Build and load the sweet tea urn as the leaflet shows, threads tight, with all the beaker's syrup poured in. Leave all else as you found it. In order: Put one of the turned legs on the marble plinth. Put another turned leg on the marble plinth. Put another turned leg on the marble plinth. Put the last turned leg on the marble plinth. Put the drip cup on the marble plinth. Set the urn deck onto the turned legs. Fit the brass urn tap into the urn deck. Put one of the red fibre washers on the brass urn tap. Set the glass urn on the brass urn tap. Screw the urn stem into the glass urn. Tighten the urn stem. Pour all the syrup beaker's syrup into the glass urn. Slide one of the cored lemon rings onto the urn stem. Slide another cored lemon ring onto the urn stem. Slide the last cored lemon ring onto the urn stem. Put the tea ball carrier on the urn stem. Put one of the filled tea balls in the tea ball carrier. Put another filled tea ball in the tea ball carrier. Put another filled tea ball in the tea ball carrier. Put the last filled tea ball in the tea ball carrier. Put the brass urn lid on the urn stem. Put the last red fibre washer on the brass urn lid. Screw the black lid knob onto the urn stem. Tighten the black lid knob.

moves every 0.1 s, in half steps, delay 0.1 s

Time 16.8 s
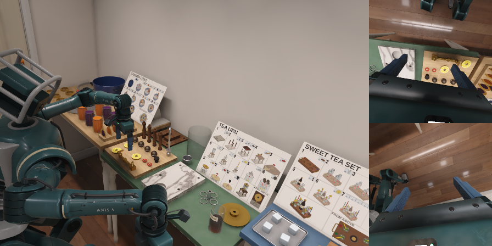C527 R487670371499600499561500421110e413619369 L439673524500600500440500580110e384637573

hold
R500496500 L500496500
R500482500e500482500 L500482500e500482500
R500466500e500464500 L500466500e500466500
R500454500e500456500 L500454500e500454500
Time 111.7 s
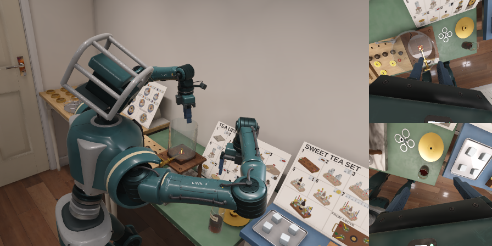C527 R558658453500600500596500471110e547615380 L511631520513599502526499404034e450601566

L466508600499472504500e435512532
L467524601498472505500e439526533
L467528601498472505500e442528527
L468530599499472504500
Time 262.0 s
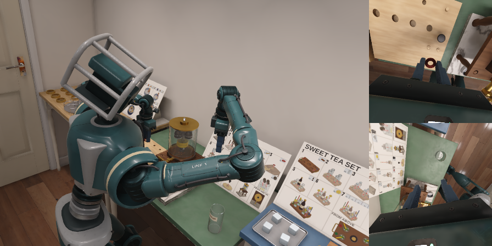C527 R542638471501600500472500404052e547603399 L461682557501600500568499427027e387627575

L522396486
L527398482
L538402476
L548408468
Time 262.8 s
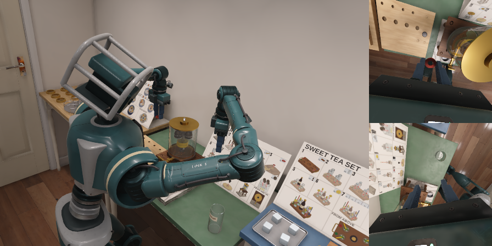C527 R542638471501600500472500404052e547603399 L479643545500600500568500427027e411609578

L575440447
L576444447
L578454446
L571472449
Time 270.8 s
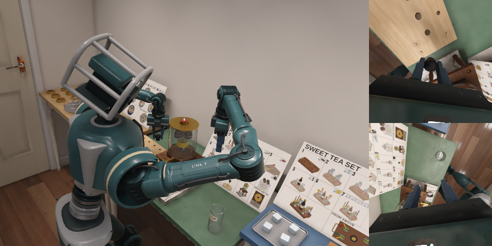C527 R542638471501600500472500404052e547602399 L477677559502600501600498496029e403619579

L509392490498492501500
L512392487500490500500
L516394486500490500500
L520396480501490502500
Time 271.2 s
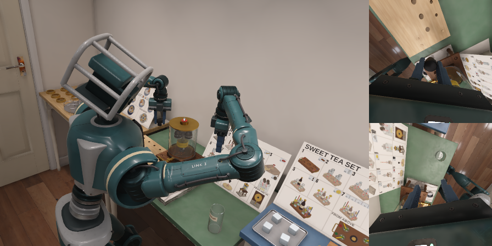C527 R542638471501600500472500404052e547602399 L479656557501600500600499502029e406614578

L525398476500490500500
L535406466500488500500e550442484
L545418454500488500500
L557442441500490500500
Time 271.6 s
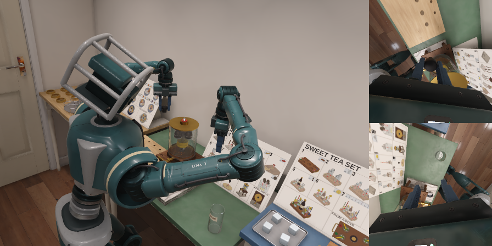C527 R542638471501600500472500404052e547602399 L485635551501600501599499510029e415604576

L568470431500490500500
L575490424500490500500
L575498424499490498500
L567500431499490498500
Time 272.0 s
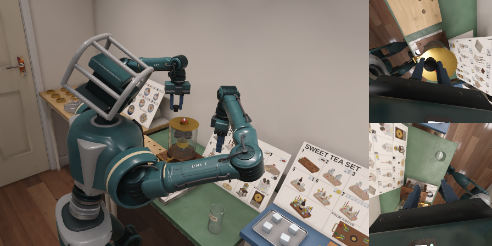C527 R542638471501600500472500404052e547602399 L500629535500600501598500518029e433594570

L552502445499492498500
L536502464
L516500486499498498500
hold
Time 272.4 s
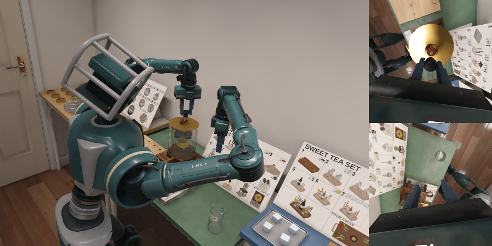C527 R542638471501600500472500404052e547602399 L509629525501600501597499522029e446591563

hold
hold
R500500500 L495504510
L492506520
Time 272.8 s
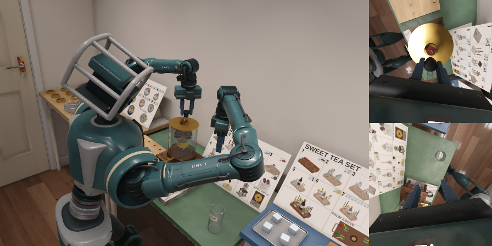C527 R542638471501600500472500404052e547602399 L509629526501600501597498523029e445591564

L492508520
L494510513
L498514507
L499520503
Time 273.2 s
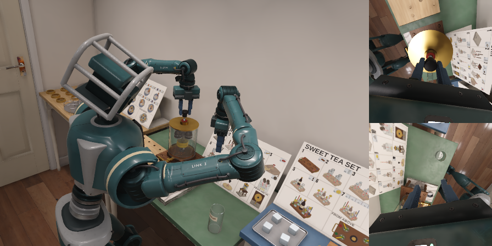C527 R542638471501600500472500404052e547602399 L508631529501600500597498523029e444592565

L500522500
L500520500
L500512500
hold
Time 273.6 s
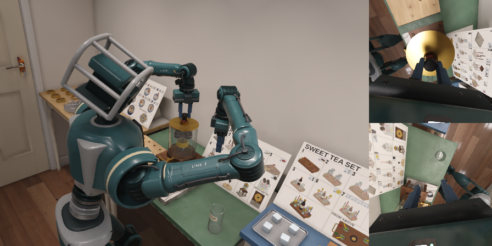C527 R542638471501600500472500404052e547602399 L508635529501600500597499523029e443594566

hold
L500504500501542502500e503504501
L500506500503586501500
L501506502503604501500
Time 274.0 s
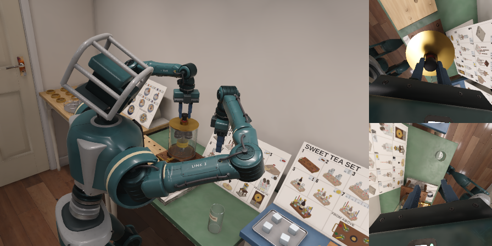C527 R542638471501600500472500404052e547602399 L508635529501600501600499493029e444595566

L501506502501604502500
L500506500501604502500
L498506501501604502500
L501506502501604502500e506516504
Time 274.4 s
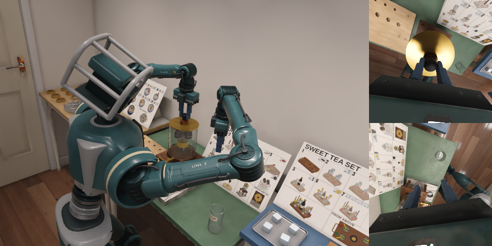C527 R542638471501600500472500404052e547602399 L508635529502600500567499426029e446599568

L501506502501606502500e504508501
L501506502503606501500e499496498
L501506502503606501500
L501506502503604501500e504504501
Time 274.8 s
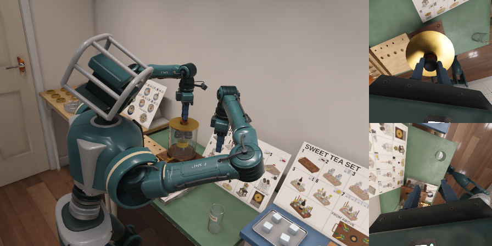C527 R542637471501600500472500404052e547602399 L508635529502600499496499400029e446600568

L501506502503604501500e499494498
L501506502504606501500
L501506502504606501500e504502499
L501504502504604501500e499496498
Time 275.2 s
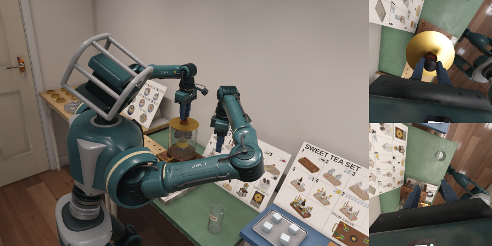C527 R542638471501600500472500404052e547602399 L508635529501600499428500431030e446600568

L501504502502604499500
L501504502502606499500e501506502
L501504502502606499500e496494499
L500504500502606499500
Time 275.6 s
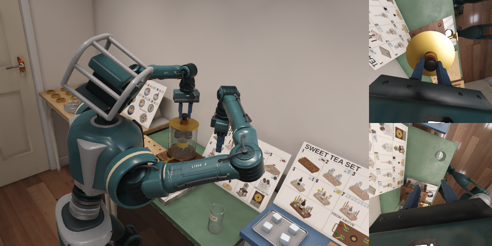C527 R542638471501600500472500404052e547602399 L508635529500600500400500500029e446600568

L500504500502606499500e501504502
L501504502500606500500e496496501
L500504500500604500500
L500504500500604500500e501506502
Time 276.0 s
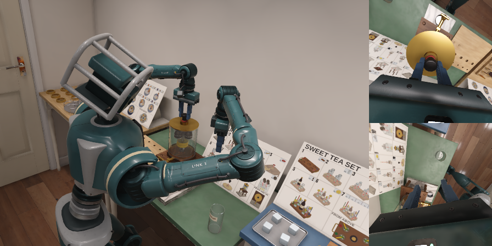C527 R542637471501600500472500404052e547602399 L508635529501600500422500563029e446600568

L501504502500606500500e497496499
L500504500501606502500
L500504500503598501500
L501504502500562500500
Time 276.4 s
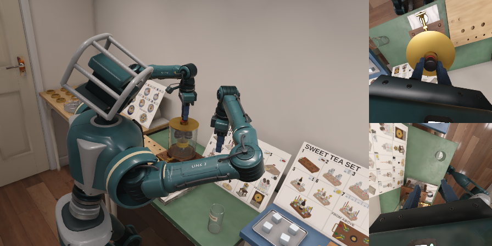C527 R542638471501600500472500404052e547602399 L508635529501600500488500599029e446600568

hold
hold
hold
L500504500502500499514
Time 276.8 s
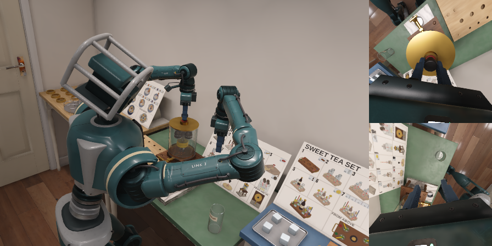C527 R542637471501600500472500404052e547602399 L508635529501600500506500600029e447602568

hold
L501504502
hold
L500500500500476500500e495490498
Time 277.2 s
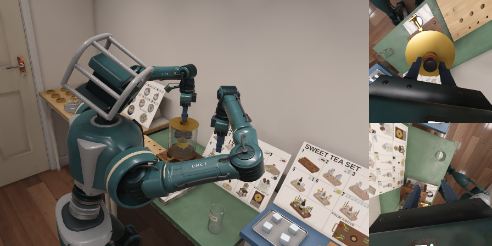C527 R542638471501600500472500404052e547602399 L508636529501600501506499600043e447602568

L500500500498434501500
L500498500498404501500
L500500500500394500500e492482496
L500500500499392498500
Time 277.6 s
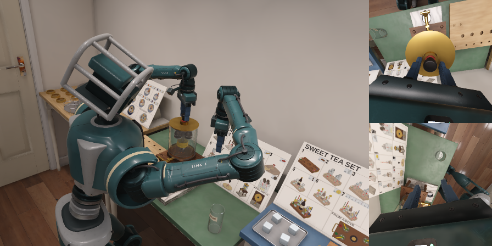C527 R542637471501600500472500404052e547602399 L508636529501600500456500590043e446600568

L499500498499392498500e490478495
L500500500500392500500
L500500500500394500500
L500500500499392498500e489480493
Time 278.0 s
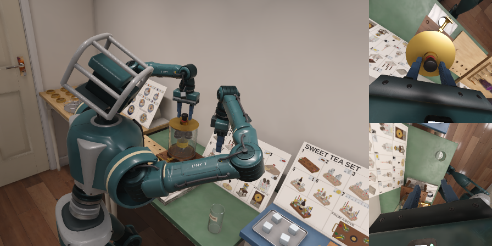C527 R542638471501600500472500404052e547602399 L508636529501600501402500522043e444595566

L500498500499392498500
L500498500497394499500
L500500500497394499500e490478491
L500500500500392500500
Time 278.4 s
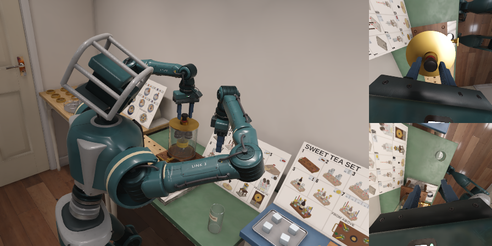C527 R542638471501600500472500404052e547602399 L508636529501600500411501454043e443592565

L500500500500392500500
L500500500499392498500e491476488
L500500500499392498500
L500500500500392500500
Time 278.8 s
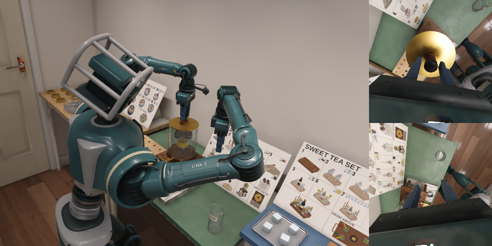C527 R542637471501600500472500404052e547602399 L508636529501600501471501404043e441586563

L500500500500392500500e492474484
L500500500499392498500
L500500500499394498500
L500500500498394501500e493474479
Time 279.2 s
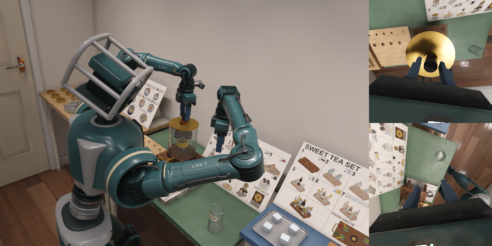C527 R542638471501600500472500404052e547602399 L508636529501600501557500418043e438580559

L500500500500392500500
L500498500500392500500
L498500501499394498500
L500500500499416498500
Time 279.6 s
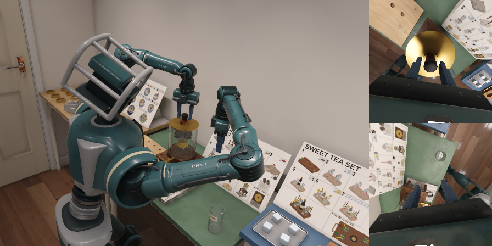C527 R542638471501600500472500404052e547602399 L508636529501600501599499483043e437574554

L500500500500458500500
hold
hold
hold
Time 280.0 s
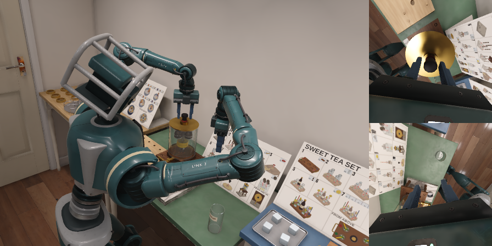C527 R542638471501600500472500404052e547602399 L508636529501600501600499502043e437573553

L500500500500502500460
L500500500500500500460
L500500500500500500461
hold
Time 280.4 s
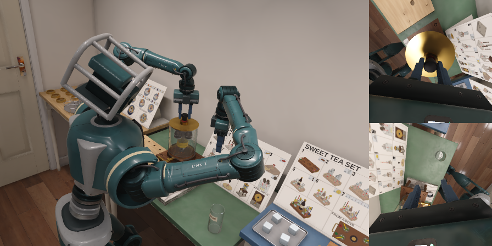C527 R542638471501600500472500404052e547602399 L508636529501600501600499502030e437573553

hold
hold
L500500500500524500500
L500500500500566500500
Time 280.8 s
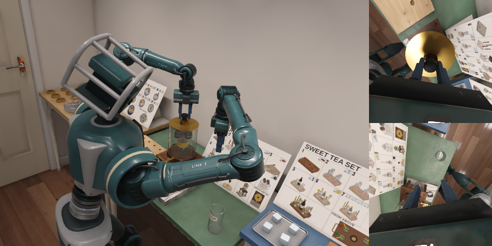C527 R542638471501600500472500404052e547602399 L508636529501600501600499500029e437573553

L500500500500596500500
L500500500501606502500
L500500500501608502500
L498500501501606502500
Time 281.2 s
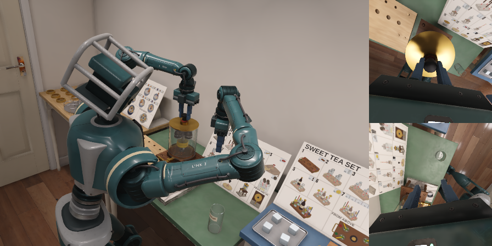C527 R542638471501600500472500404052e547602399 L508636529501600500577499436029e438579558

L498500501503608501500e507522514
L498500501503608501500
L498500501503608501500
L498500501503608501500e509520512
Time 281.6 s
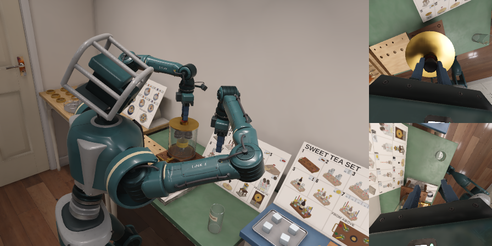C527 R542638471501600500472500404052e547602399 L508636529501600500507500400029e440584562

L499500503503606501500
L499500503503606501500
L501500502502608499500e507518508
L501500502502608499500
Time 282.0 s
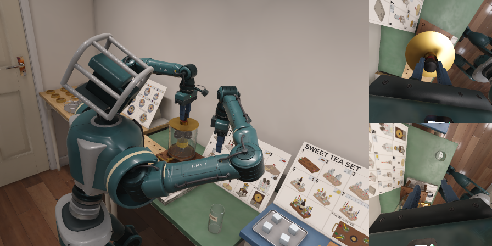C527 R542638471501600500472500404052e547602399 L508636529500600499434500425029e442590564

L501500502502608499500
L501500502502608499500
L501500502502608499500e505516507
L501500502501606497500
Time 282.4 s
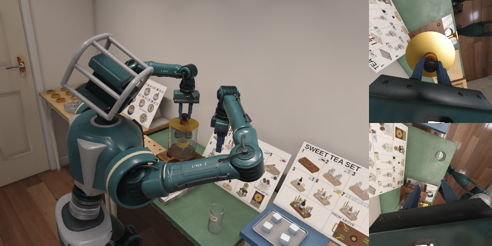C527 R542638471501600500472500404052e547602399 L508636529500600500400500496029e444594566

L501500502501608497500
L501500502502608499500
L501500502500608500500e506514504
L501500502500608500500
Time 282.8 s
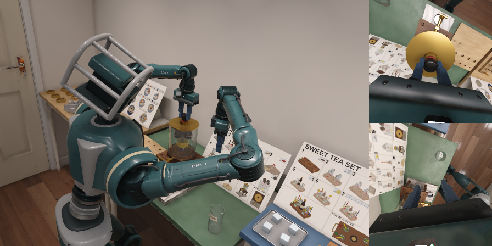C527 R542638471501600500472500404052e547602399 L508636529500600501427500568029e445598567

L501500502500606500500
L501500502500606500500
L502500499502584499500e504510501
L502500499502542499500
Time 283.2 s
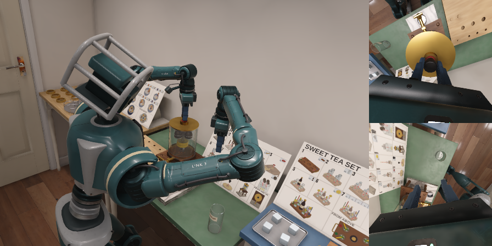C527 R542638471501600500472500404052e547602399 L508636529501600501501499600029e447602569

hold
hold
hold
L501500502500500500514
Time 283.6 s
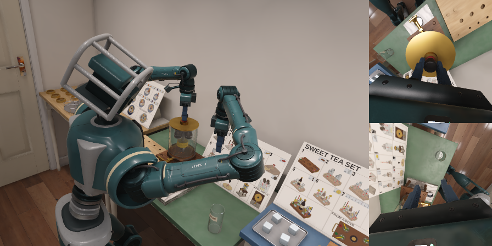C527 R542637471501600500472500404052e547602399 L508636529501600500506499600029e447602568

hold
L500500500
hold
L499500498502476499500
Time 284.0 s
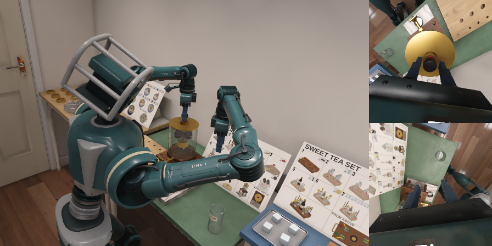C527 R542638471501600500472500404052e547602399 L508636529501600500506500600043e447602568

L500500500500434500500
L500500500500404500500e492482496
L500500500500394500500
L500500500499392498500
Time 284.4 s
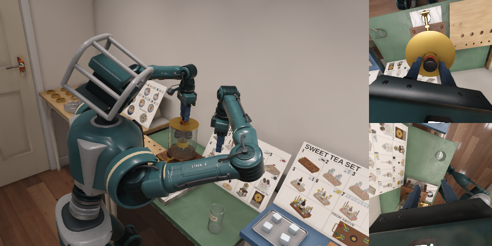C527 R542638471501600500472500404052e547602399 L508636529501600501456499590043e446601568

L500500500499392498500e490482497
L500500500497392499500
L500500500497392499500
L500500500500392500500e491478493
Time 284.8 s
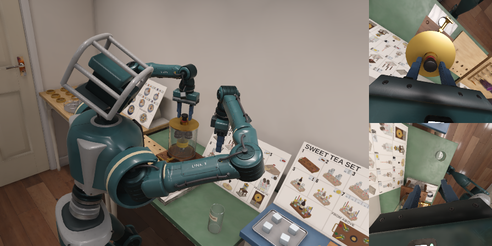C527 R542638471501600500472500404052e547602399 L508636529501600500405501531043e445597567

L500500500500392500500
L500500500499392498500
L500500500499394498500e490478491
L500500500500394500500
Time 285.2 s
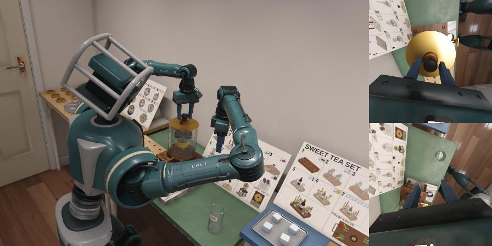C527 R542638471501600500472500404052e547602399 L508636529501600500411501454043e443593566

L500498500500392500500
L500498500499392498500e490476489
L500500500499392498500
L500500500499392498500
